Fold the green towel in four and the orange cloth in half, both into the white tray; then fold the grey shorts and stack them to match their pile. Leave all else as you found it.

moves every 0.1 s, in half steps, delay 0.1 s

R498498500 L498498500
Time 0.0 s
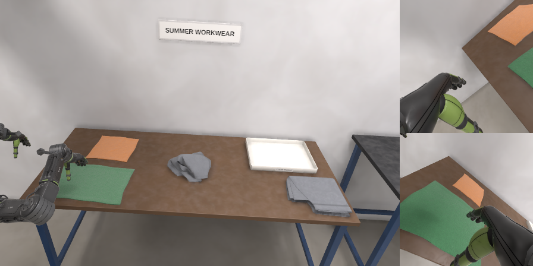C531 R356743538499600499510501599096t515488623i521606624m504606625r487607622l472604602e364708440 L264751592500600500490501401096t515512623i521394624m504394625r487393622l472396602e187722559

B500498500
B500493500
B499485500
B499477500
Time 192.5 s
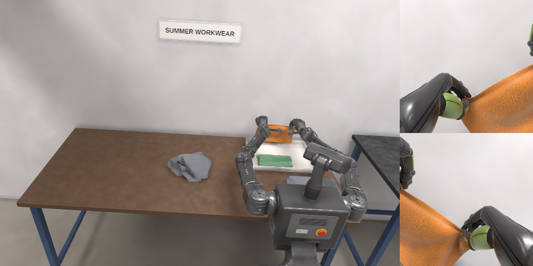C531 R673749679494572569499431572000t519551620i521562626m504552623r488552621l472554609e714738562 L624748684512571569498570428000t516455621i520440625m504441625r488447622l472445610e576743570

hold
hold
hold
hold
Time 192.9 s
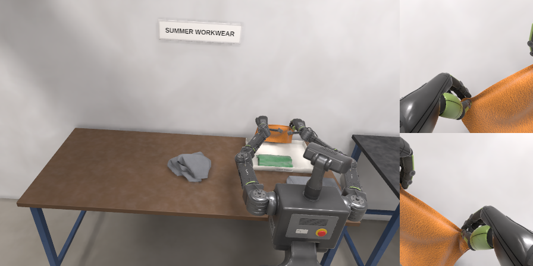C531 R673749679494572569499431572000t519551620i521562626m504552623r488552621l472554609e714738562 L624748684512571569498570428000t516455621i520440625m504441625r488447622l472445610e576743570

L499496496
R499500498 L499498496
R499506496 L499506496
R499514496502500499500 L499514496502500500500
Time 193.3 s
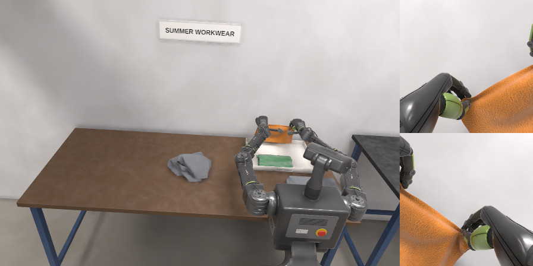C531 R673750679494572569499431572000t519551620i521562626m504552623r488552621l472554609e714739562 L624749684512571569498570428000t516455621i520440625m504441625r488447622l472445610e576743570

R501520494504500499500 L497520495504500499500
R499524494 L497524493
R500526492504500501500 L498526491504500499500
R498526489e507522496 L498526489
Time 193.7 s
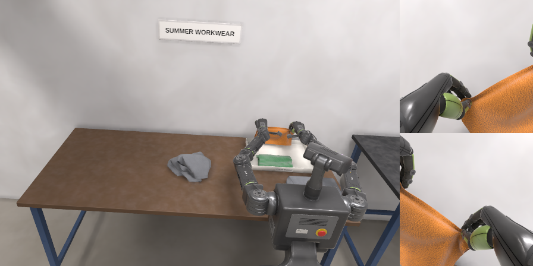C531 R673755679494570571499429570000t519551620i521562626m504552623r488552621l472554609e715744561 L624754683513569571498572430000t516455621i520440625m504441625r488447622l472445610e574748569

R499530485e509518496 L499528485
R500530484498500500500 L498530483498498501500
R501530480 L497530479
R499528477496500499500 L498530475496500501500
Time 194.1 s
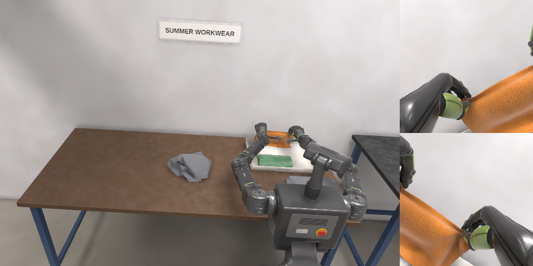C531 R673762675494570571499429571000t519551620i521562626m504552623r488552621l472554609e718747560 L624761680512570571498571430000t516455621i520440625m504441625r488447622l472445610e571753568

R498528473494500499500 L498530473494500499500
R499526471494500501500 L496528472494500501500
R497526470494500501500 L497526470494500501500e479508495
R499524471492500500500 L497526470492500500500
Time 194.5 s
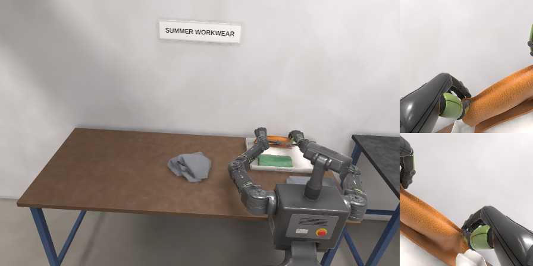C531 R672768670494573568499432574000t519551620i521562626m504552623r488552621l472554609e722750558 L624768674512573567498568427000t516455621i520440625m504441625r488447622l472445610e566756567

R499522469492500500500 L499524469492500500500
R499522469492500500500 L499522469491500502500
R499520471492500500500e514498493 L499520471491500502500
R499518471490500500500 L497520470490500500500
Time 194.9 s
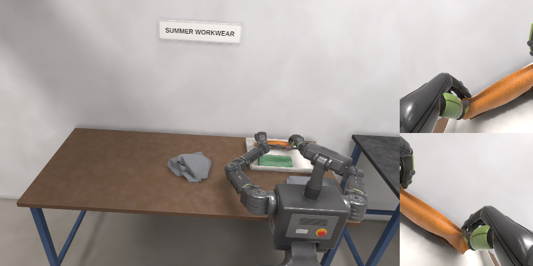C531 R672774663494578563499437578000t519551620i521562626m504552623r488552621l472554609e726751556 L624773668511577563498563423000t516455621i520440625m504441625r488447622l472445610e562758566

R498516473489500502500 L496520472490502500500
R498516475489500502500 L498516475489500502500
R499514477490500500500 L497514477489500502500
R499512477490500500500 L499512477490500500500
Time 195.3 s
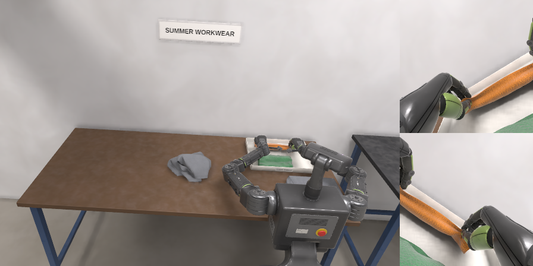C531 R672778658493582557499443582000t519551620i521562626m504552623r488552621l472554609e729751555 L623777663511582557497557418000t516455621i520440625m504441625r488447622l472445610e559759565

R498510481492500500500 L499510479492500500500
R499506485494500501500 L497508485494500501500
R500502490 L498504491
R499500496
